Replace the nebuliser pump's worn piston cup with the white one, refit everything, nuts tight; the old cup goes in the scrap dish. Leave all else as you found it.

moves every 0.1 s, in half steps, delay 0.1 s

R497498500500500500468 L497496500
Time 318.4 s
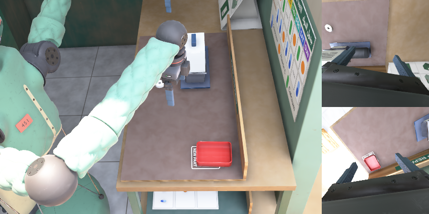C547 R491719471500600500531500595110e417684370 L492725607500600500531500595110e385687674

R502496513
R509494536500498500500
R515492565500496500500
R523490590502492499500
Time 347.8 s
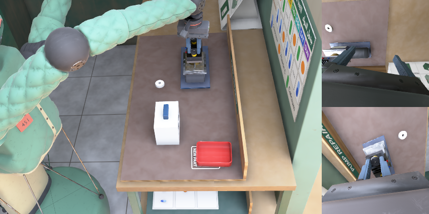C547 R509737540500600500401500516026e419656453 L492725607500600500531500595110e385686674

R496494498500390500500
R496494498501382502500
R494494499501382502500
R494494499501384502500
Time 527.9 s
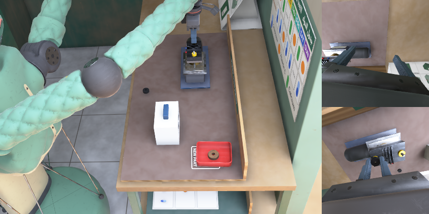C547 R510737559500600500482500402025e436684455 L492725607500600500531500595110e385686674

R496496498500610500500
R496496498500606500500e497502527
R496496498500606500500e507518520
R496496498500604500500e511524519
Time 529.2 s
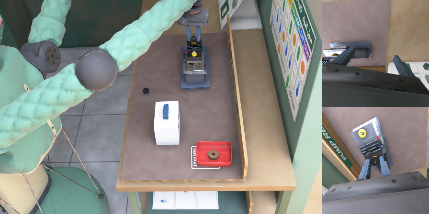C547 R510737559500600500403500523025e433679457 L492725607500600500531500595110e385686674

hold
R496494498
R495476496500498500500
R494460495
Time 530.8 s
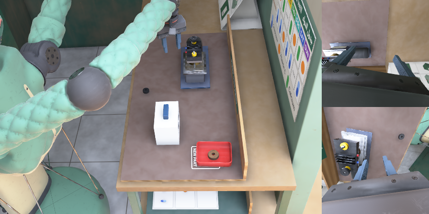C547 R487739547500600500407500463042e432674433 L491725607500600500531500595110e385686674

R456528477498464501500
R458530476498464501500
R458530479500464500500
R459530478500464500500
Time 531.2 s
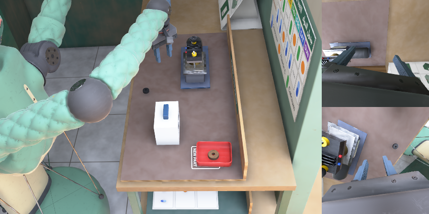C547 R479746543500600500420500440042e433677425 L492725607500600500531500595110e385687674

R459530478500464500500
R460530479501464502500
R460532479501464502500
R460534479500464500500
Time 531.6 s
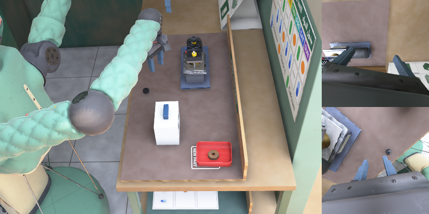C547 R471753538500600500439500421042e435682418 L492725607500600500531500595110e385687674

R460534479500462500500
R462534481500464500500
R462538481500464500500
R466538483500468500500
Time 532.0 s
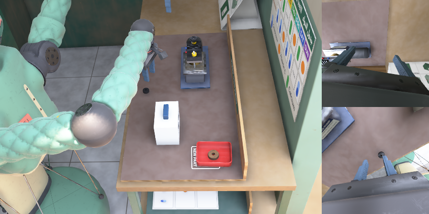C547 R463761535500600500461500408042e436687412 L492725607500600500531500595110e385687674

R474534484500474500500
R483526490500484500500
R488520494500492500500
R493514497
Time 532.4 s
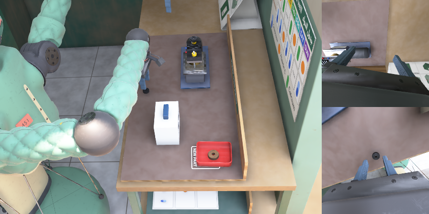C547 R459768532500600500477500403042e437692409 L492725607500600500531500595110e385687674

R497508500
hold
hold
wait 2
R499514498
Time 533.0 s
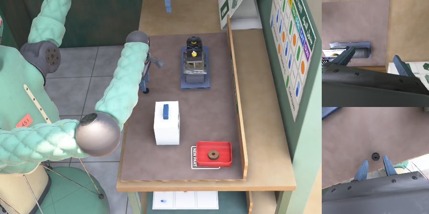C547 R458770532500600500477500403042e438693409 L492725607500600500531500595110e385687674

R500532497
R499536498
R497524500500498500500
R497512500
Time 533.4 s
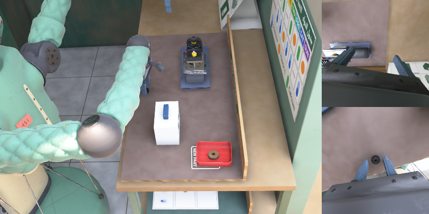C547 R459775532500600500477500403042e439695409 L492725607500600500531500595110e385687674

hold
hold
R496496498500500500460
R498496497500500500460
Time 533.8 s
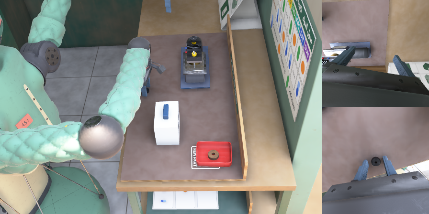C547 R459777532500600500478500402042e439696410 L491725607500600500531500595110e385687674

R499496498500500500460
R497498500500502500474
R497498500
hold
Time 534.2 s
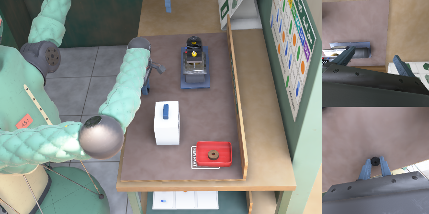C547 R459777532500600500477500403026e439696410 L492725607500600500531500595110e385687674

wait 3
R499476498500498500500
R500454500500496500500
R506438501500488500500
R508432501500480500500
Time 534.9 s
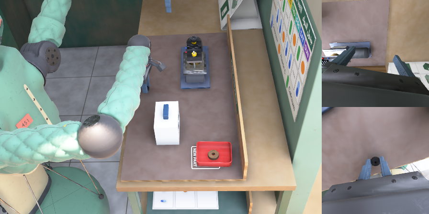C547 R459773532500600500479500402026e438695409 L492725607500600500531500595110e385687674

R516430501500472500500
R518432502500466500500
R522434504502464499500
R524436502502462499500
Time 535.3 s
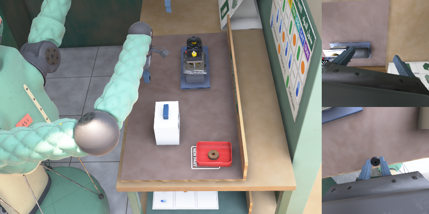C547 R462759533499600500498500400026e437691409 L492725607500600500531500595110e385687674

R527434503499462498500
R525438504499464498500
R526438506500464500500
R531438505500462500500
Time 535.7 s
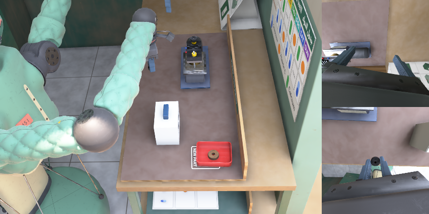C547 R468746534500600500524500403026e437690411 L492725607500600500531500595110e385687674

R532438504500464500500
R532440504500464500500
R534440505502464499500
R536440506502462499500
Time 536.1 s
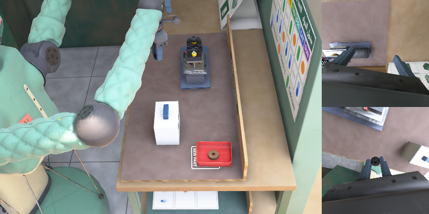C547 R475734535499600500549500413026e437689414 L492725607500600500531500595110e385687674

R538442505500462500500
R538446505499464498500
R541446505499464498500
R544444506502464499500
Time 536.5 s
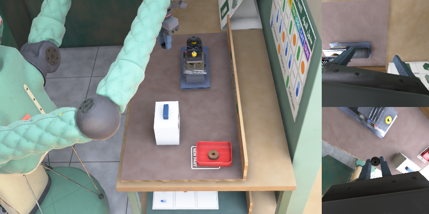C547 R484723536499600500571500429026e437687420 L492725607500600500531500595110e385687674

R545450507502462499500e502488550
R546454506500464500500e491470553
R550460508499464498500e493476559
R556468509500462497500
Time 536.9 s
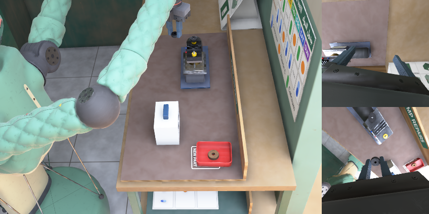C547 R494712538499600500587501451026e437683427 L492725607500600500531500595110e385686674

R557494508502462499500
R553518506500464500500
R538542505499464498500
R520550503500464497500
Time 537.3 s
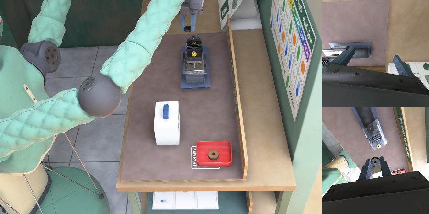C547 R506711540499600500597501476026e438685436 L492725607500600500531500595110e385686674

R507548500502464499500
R502538499500470500500
R499528498500476500500
R497522500500482500500
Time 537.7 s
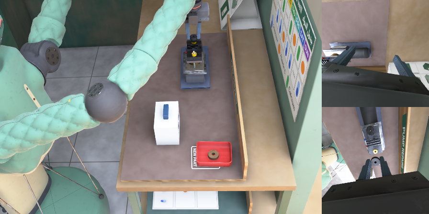C547 R509721540500600500600500500026e440691436 L492725607500600500531500595110e385686674

R496512498
R496506498
R496502498
R499502498
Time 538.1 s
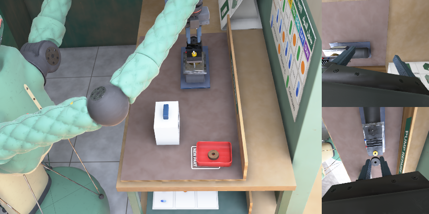C547 R509725540500600500600500508026e441693435 L492725607500600500531500595110e385686674

R499500498
hold
R496498498
hold
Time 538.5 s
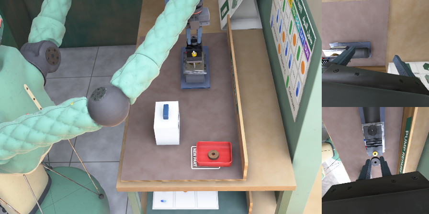C547 R509726540500600500600500508026e441694435 L492725607500600500531500595110e385686674

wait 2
R497512500
R496526501
R496532501
R496526498
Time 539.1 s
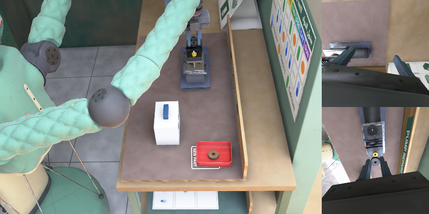C547 R509729540500600500600500508026e442695435 L491725607500600500531500595110e385686674

R496520498
R496514498
R497510500
R497508500
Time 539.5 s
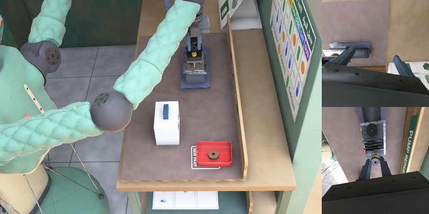C547 R509734540500600500600500508026e443698434 L492725607500600500531500595110e385686674

R497508500
R496508498
R496504498
hold
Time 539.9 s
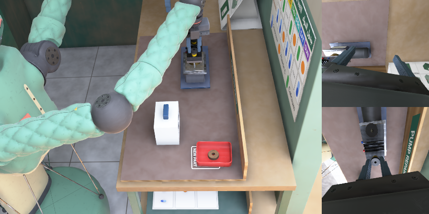C547 R509736541500600500600500508026e443699433 L492725607500600500531500595110e385686674

hold
R497500500500542500500
R497500500500584500500
R496500498500604500500
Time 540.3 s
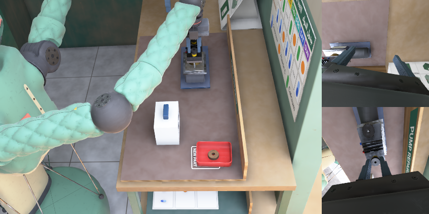C547 R509736541500600500599500489026e443699433 L492725607500600500531500595110e385686674

R496500498500608500500
R496500498500608500500
R496500498500606500500
R496500498500606500500
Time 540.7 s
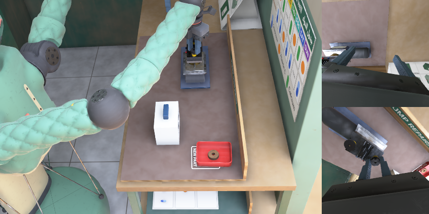C547 R509736540500600500565500424026e442695433 L492725607500600500531500595110e385686674

R496500498500608500500e492478520
R496500498500608500500
R494500499500606500500
R496500501500606500500
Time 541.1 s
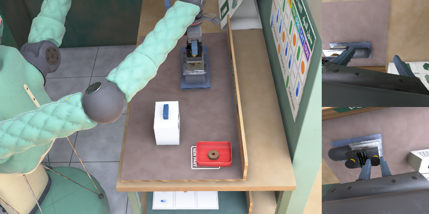C547 R509736540500600500494500400026e439689434 L491725607500600500531500595110e385686674

R496500501500608500500
R496500501500608500500
R496500501500606500500
R496500501500606500500
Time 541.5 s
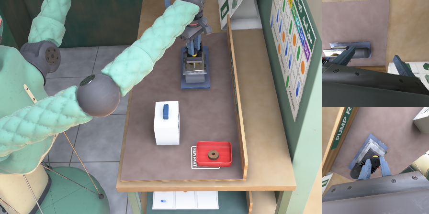C547 R509736540500600500427500432026e437683435 L492725607500600500531500595110e385686674

R496500501500606500500
R496500501500606500500
R496500501500602500500
R497500500500564500500
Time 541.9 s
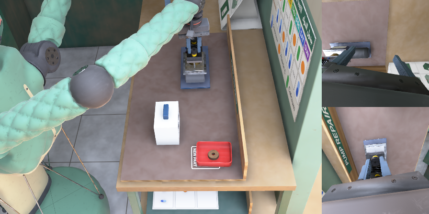C547 R509736540500600500400500501026e433676437 L492725607500600500531500595110e385687674

hold
hold
R497500500500500500500
R498500501500500500511
hold
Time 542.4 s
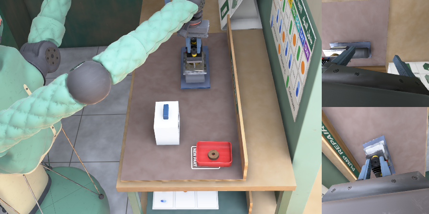C547 R509736540500600500402500521026e432673439 L492725607500600500531500595110e385686674

hold
R497498500
R495494496500492500500
R495494496500454500500
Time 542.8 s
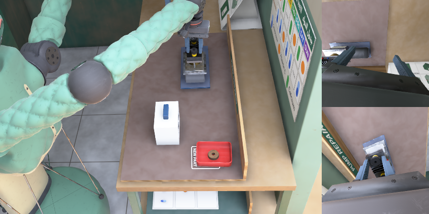C547 R509737541500600500402500520037e432674439 L492725608500600500531500595110e385686674

R496496498500412500500
R499498498500392500500
R499498498500386500500
R496496498500382500500
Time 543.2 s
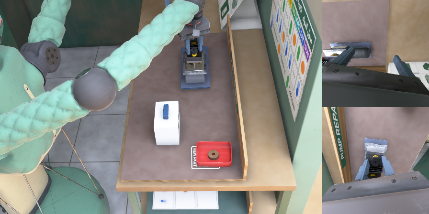C547 R509737540500600500408500460037e435678437 L492725607500600500531500595110e385686674

R494496499500384500500
R494498499500386500500
R497498500500386500500
R497498500500384500500
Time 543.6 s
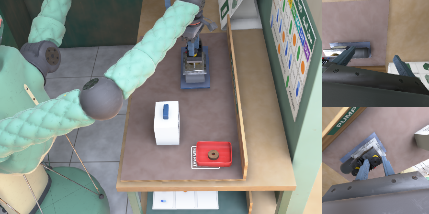C547 R509737540500600500467500406037e438686435 L491725607500600500531500595110e385686674

R497496500500384500500
R496498498500386500500
R496496498500384500500
R497496500500386500500
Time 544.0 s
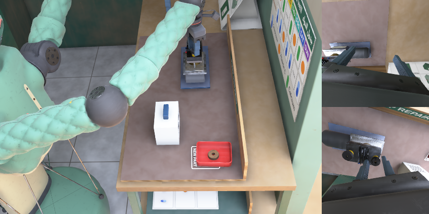C547 R509737540500600500548500412037e441692434 L492725607500600500531500595110e385686674

R497496500500384500500
R497498500500382500500
R498498497500386500500
R496496498500386500500
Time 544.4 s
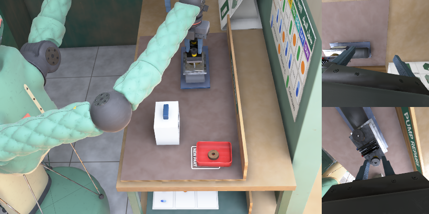C547 R509737541500600500597500476037e443698433 L492725607500600500531500595110e385686674

R496496498500384500500
R497496500500386500500
R497496500500386500500
R497498500500386500500
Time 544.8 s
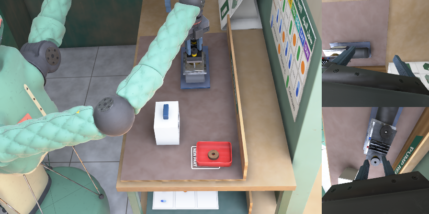C547 R509736540500600500583500555037e444702433 L492725607500600500531500595110e385686674

R496498498500384500500
R498496497500386500500
R498496497500384500500
R497496500500386500500
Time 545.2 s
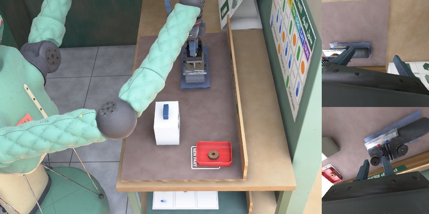C547 R509736540500600500516500599037e445706433 L492725607500600500531500595110e385686674

R497498500500384500500
R497496500500386500500
R496496498500392500500
R496496498500432500500
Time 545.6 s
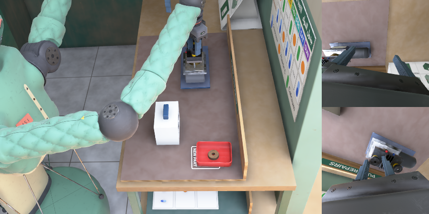C547 R509736541500600500438500579037e446709434 L492725607500600500531500595110e385686674

R496498498500472500500
hold
R498498497500500500463
hold
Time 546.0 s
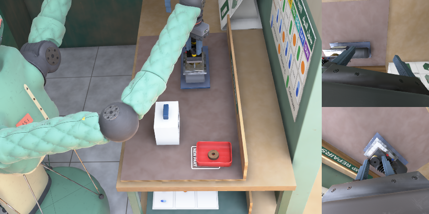C547 R509736541500600500423500564037e446710434 L492725607500600500531500595110e385686674

hold
R497496500
R497496500500508500500e498492514
R497496500500546500500e490464510
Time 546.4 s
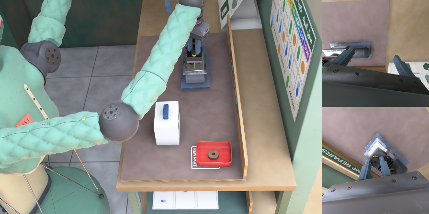C547 R509736540499600500423499564026e446710434 L492725607500600500531500595110e385686674

R497496500499588498500
R497496500499610498500
R497496500500614500500e496486515
R497496500500618500500
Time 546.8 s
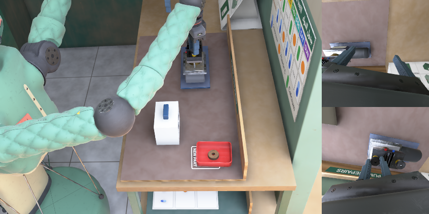C547 R509737540500600500474500597026e444703433 L492725607500600500531500595110e385687674

R497496500500616500500
R497496500500616500500
R497496500500618500500
R497496500500616500500e494480519
